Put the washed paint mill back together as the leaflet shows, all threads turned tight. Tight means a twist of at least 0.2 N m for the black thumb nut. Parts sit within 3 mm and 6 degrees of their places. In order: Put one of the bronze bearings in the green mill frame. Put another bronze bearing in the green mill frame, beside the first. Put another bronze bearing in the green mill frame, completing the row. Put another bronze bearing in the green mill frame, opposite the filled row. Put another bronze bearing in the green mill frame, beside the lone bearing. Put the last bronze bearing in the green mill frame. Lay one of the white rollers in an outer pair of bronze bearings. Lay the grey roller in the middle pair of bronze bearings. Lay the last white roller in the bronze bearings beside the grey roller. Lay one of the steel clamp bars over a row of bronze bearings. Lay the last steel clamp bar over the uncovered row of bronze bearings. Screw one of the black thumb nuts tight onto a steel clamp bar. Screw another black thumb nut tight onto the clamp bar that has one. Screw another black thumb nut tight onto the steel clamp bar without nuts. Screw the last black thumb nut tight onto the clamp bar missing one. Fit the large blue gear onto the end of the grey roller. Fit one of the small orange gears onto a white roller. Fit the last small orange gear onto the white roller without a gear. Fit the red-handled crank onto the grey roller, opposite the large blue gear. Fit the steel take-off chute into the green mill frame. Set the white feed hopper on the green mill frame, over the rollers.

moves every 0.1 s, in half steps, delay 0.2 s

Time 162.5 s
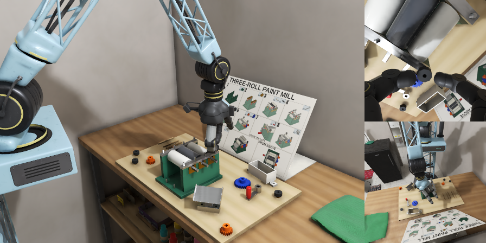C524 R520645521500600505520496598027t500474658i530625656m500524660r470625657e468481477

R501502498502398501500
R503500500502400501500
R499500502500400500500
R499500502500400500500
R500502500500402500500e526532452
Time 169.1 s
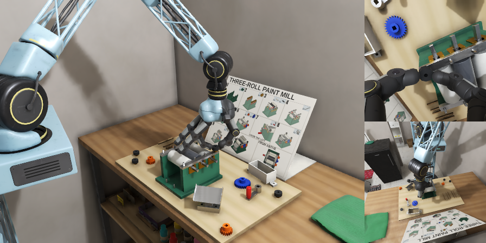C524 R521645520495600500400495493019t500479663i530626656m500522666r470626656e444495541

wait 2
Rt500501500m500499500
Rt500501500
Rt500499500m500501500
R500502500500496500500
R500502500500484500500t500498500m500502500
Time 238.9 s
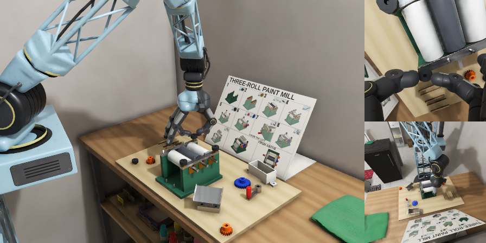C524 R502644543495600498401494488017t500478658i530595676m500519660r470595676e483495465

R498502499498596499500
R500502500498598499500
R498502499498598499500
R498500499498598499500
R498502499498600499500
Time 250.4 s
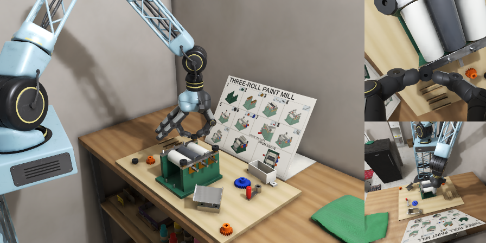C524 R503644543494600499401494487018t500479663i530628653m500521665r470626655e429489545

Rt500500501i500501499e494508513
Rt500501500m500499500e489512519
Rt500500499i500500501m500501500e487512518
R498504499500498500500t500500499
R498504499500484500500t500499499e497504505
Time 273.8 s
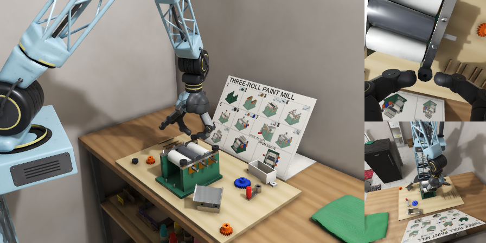C524 R502645543496600502415495552026t500474658i530625657m500524660r470625657e474486476

R499502502500402500500
R502502501500400500500e531536466
R499500502500410500500
R500500500500430500500
R497500500500456500500
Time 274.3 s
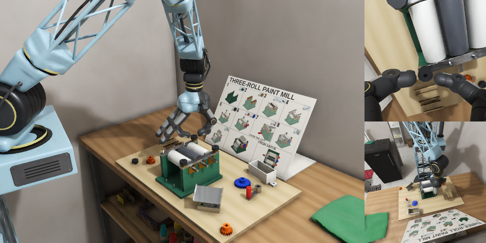C524 R503645543495600498408494461026t500474658i530625657m500524660r470625657e483495466

R499500502500482500500
hold
R500500500500500500500
hold
hold
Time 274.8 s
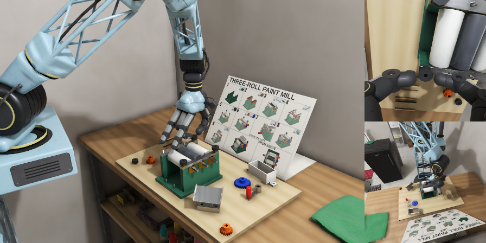C524 R503645543496600496428494430026t500474658i530625657m500524660r470625657e485498463

Rt500503500m500496500
Rt500504500m500495500
Rt500504500m500495500
Rt500504500m500495500
Rt500503500m500499500
Rt500503500m500500499
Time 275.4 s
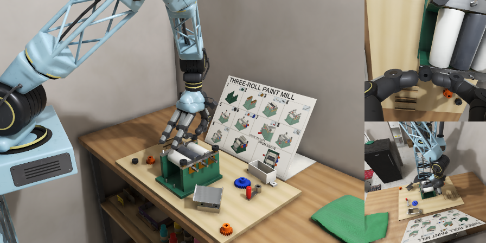C524 R502645543496600496428494430018t500478658i530625657m500520661r470625657e485498463

Rt500501498i500499501m500495497
Rt500506496i500494505m500485493r500496503
Rt500511493i500493506m500477487r500493506
Rt500513492i500492506m500475486r500492506
R500500500500508500500t500514492i500492506r500492506
R500500500500524500500i500492506r500492506
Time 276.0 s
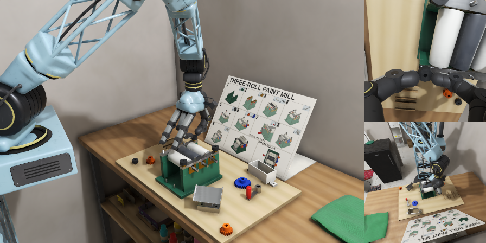C524 R502645543496600496428494430017t500479658i530620661m500520660r470621660e485498463

R501500498500548500500i500492505r500492505
R501500498500576500500i500492505m500475485r500492505
R501500498500594500500i500492505r500492505
R501502498500600500500i500492505r500492505
R501502498500602500500i500492505r500492505
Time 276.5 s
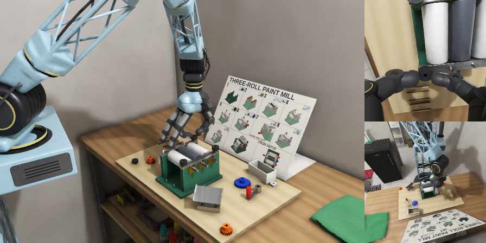C524 R502645543495600498409495460017t500479658i530608669m500519661r470608669e482494466

R500502497500600500500
R500500497498600499500e471472538
R500500497498600499500
R500502497498600499500
R498500499498592499500
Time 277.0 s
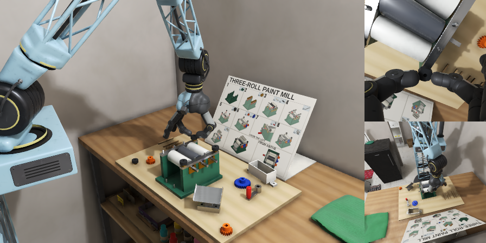C524 R503645543496600502415495552017t500479658i530598675m500519661r470599675e474486475

R498500499498574499500
R498500499497552500500
R498500499497524500500
R498500499498506499500
hold
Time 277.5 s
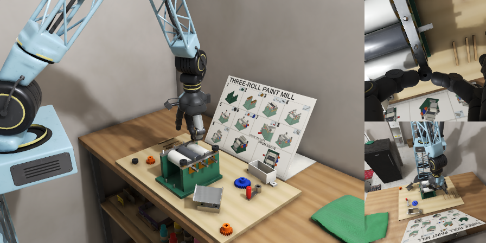C524 R503645543499600503474497597017t500479658i530598675m500519661r470598675e466481486

hold
R500500497500518500500
R500500497500540500500
R498500499500562500500
R498502499500580500500
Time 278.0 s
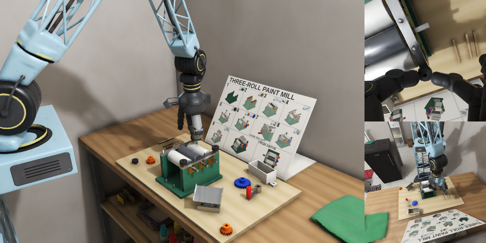C524 R503645543500600503487497599017t500479658i530598675m500519661r470598675e464480489

R498502499500588500500
R498500499500588500500
R500500497500580500500
R498500499500568500500
R498500499500552500500
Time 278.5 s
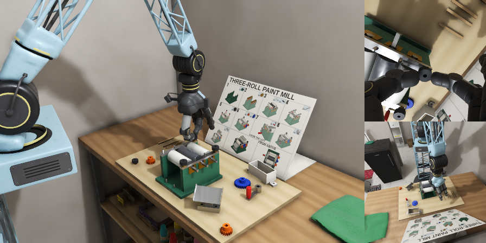C524 R503645543501600502552497586016t500479658i530598675m500519661r470598675e458478497

R498500499500538500500
R498500499499520502500
hold
R500502497
hold
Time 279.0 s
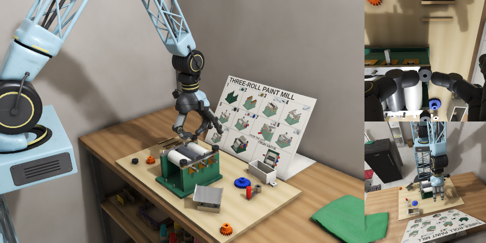C524 R503645543502600501583498556017t500479659i530598675m500519661r470598675e455477503

Rt500511493m500481489
R500500497t500504498m500493497
Rt500499500m500500501
Rm500501500
R498500499500500500500t500498500
Rm500502500
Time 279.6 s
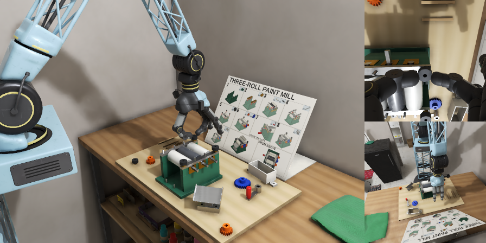C524 R503645543502600501583498556017t500478659i530598675m500519661r470598675e454477503

R500500500t500496500m500503500
Rt500495500i500509495m500506500r500509495
Rt500497500i500515491m500504499r500515491
Ri500519487m500501499r500515490
R500498500i500516488r500513491
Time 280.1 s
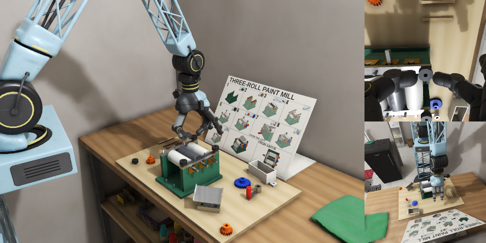C524 R503645543502600501583498556026t500474658i530603673m500524661r470603673e454477503

R498492499i500512491r500512491
R493486500500498500500i500507494r500509492
R470484504502488501500i500504497r500505495
R447490509503474502500i500502498r500504496
R426504511505450503500
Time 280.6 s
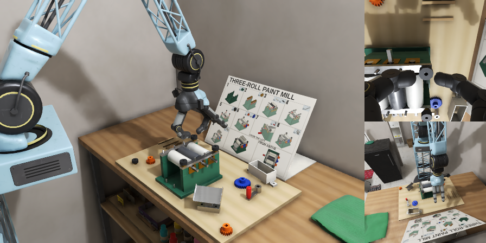C524 R502643543502600501583498556027t500473658i530622659m500524660r470621660e453476503

R415520513508428506500r500505496
R419526511509418509500r500505496
R424528510508416513500
R430528512505416513500
R433528512504416515500
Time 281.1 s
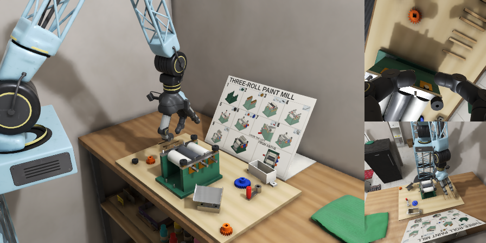C524 R481646546494600506537497593027t500473658i530624657m500524660r470624658e457476495

R432530513502418514500
R434530514500418514500
R428534515498416513500
R428536515496420512500
R433536512496432509500
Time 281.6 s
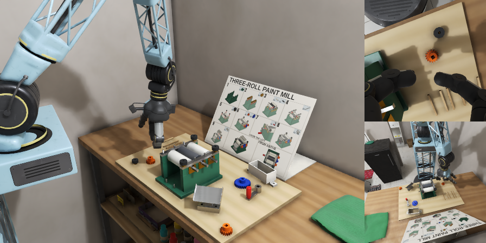C524 R462654549480598497459495591027t500473658i530624657m500524660r470624658e469486497

R443534511495446507500
R457530509497466505500
R471524506498480503500
R486516502
R494510501500498500500
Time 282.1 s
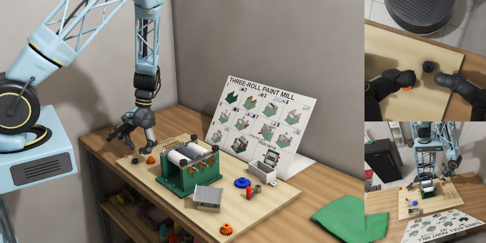C524 R447663552478596483421493561027t500473658i530624657m500524660r470624658e472495508

hold
hold
hold
R501510498e509512501
R501522498
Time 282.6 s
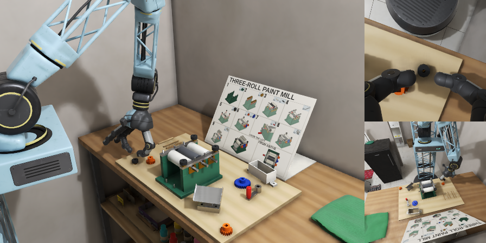C524 R445665552478596481418493557027t500473658i530624657m500524660r470624658e473497511

R501528498
R500526500
R500518500
R500510500
R498504499
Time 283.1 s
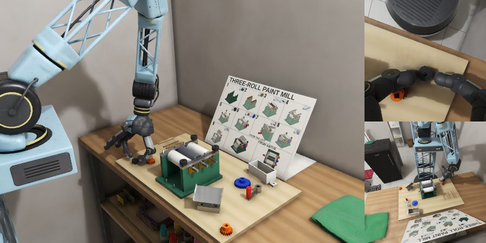C524 R445671552478596481419493558027t500473658i530624657m500524660r470624658e475501514

R498502499
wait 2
Rt500502500m500498500
Rt500506500m500494500
Rt500509500m500491500
Rt500509500m500495500
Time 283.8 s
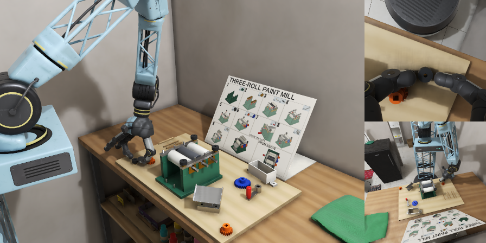C524 R445672552478596481419493558026t500474658i530624657m500524660r470624658e475502515

Rt500498499m500499499
Rt500500498i500498502m500494497r500500499
Ri500494505m500493496r500498502
Rt500502498i500493506r500497503
R500498500t500503498i500492506m500494497r500498502
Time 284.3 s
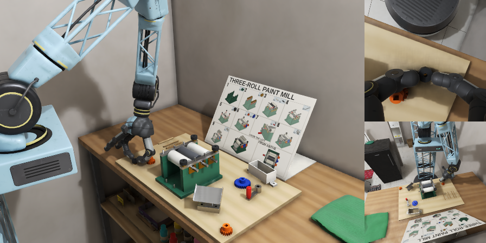C524 R445672552478596482419493558017t500478658i530624658m500519660r470622660e475502515

R500492500t500504498i500492506m500494497r500497503
R501480498i500492506m500493497r500496503
R506458495500492500500t500505498i500492505m500492497r500496503
R512434489500478500500i500493504m500491496r500495504
R523410477500454500500t500506497i500494504m500490496r500494504
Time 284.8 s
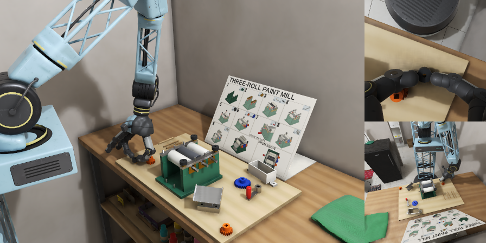C524 R445669552479596481418493557017t500477658i530612667m500518660r470616664e474498512

R535398464499432502500t500507497i500494504m500489495
R547404450497418500500t500508496i500493504r500497502
R560422439498414499500m500488494r500494504
R571446427500414500500i500496502r500493504
R576466419498416499500i500496502r500495503
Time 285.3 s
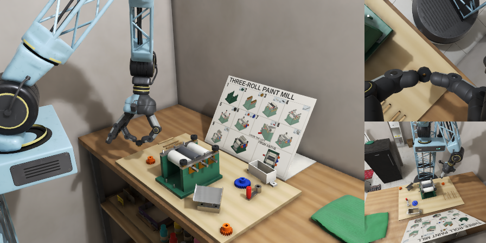C524 R455645542492596473400493504017t500478658i530601673m500518660r470610669e465482493

R571484427498432499500i500496502r500496502
R558494443498450499500i500496501r500496502e495488448
R542502458498468499500
R527508472498482499500i500499500r500496502
R512510489498490499500
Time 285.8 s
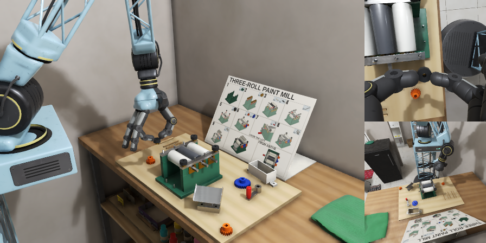C524 R473638524508596474417492445017t500478658i530595676m500518660r470601674e463476476

R504510498
Rr500497501
hold
hold
R498504499504500501500r500498501
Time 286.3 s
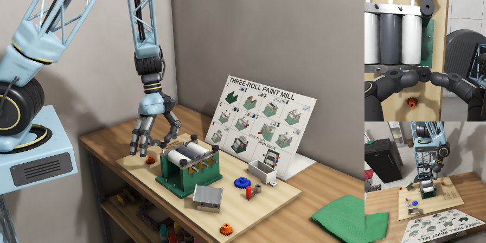C524 R475640522510596474421492440017t500478658i530595676m500518660r470598675e464477476

R497506498506500502500
R498504496
R500504500
R500504500
R500504500
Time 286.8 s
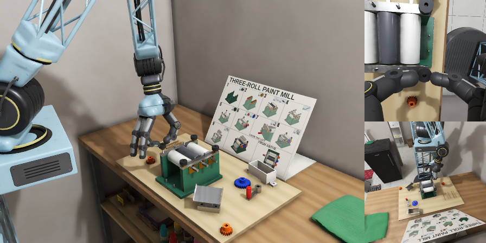C524 R475641522510597476421493440017t500478658i530595676m500518660r470594677e464477475

R500504500
R500504500
R500504500
R500504500
R500504500
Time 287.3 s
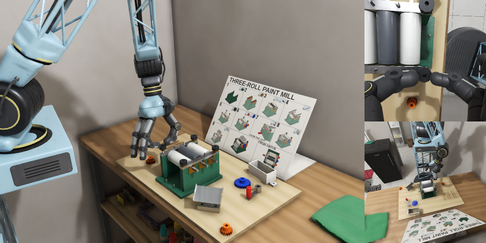C524 R475642522510597476421493440017t500478658i530595676m500518660r470594677e465478476

hold
hold
hold
R500502500
R500504500
R500506500
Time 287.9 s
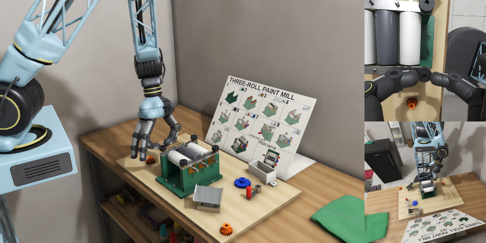C524 R475643522510597476421493440017t500478658i530595676m500518660r470594677e465478476

R500504500502502501500
R500502500502516501500
R500502500503534500500
R501502498506564502500
R501502498509590501500
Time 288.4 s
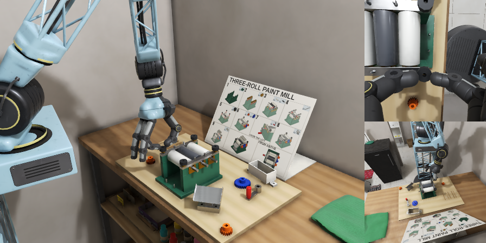C524 R475644522508597477418493443016t500478658i530595676m500518660r470594677e466479476

R501502498510602500500
R501502498510604497500
R501502498508604496500e488488486
R500502497509604494500
R500502497507602493500
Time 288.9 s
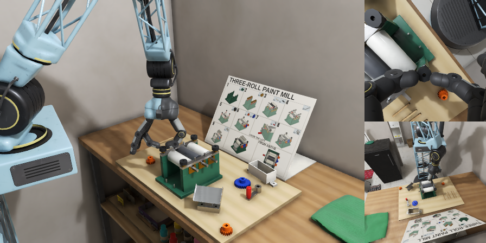C524 R475644522492599486404496528016t500477658i530595676m500518660r470594677e464477473

R500502497506602492500
R500502497503604492500
R500502497501602491500
R498502499500598490500
R498502499497592490500
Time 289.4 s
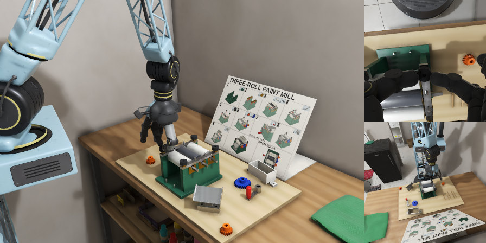C524 R475644522492600499469498595017t500477658i530595676m500518660r470594677e455471478

R498502499497580493500
R498502499496566495500
R498502499498542496500
R498502499498516499500
hold
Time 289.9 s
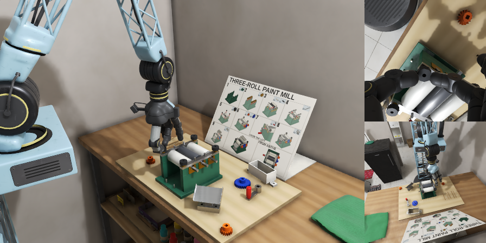C524 R476644522499600500537500593017t500477658i530595676m500518660r470594677e447468488

hold
Rt500505498m500492496
Rt500501499m500498499
Rt500499500m500501500
hold
Rt500498500m500501500
Rt500498500m500502500
Rt500496500m500505500
Rt500497500
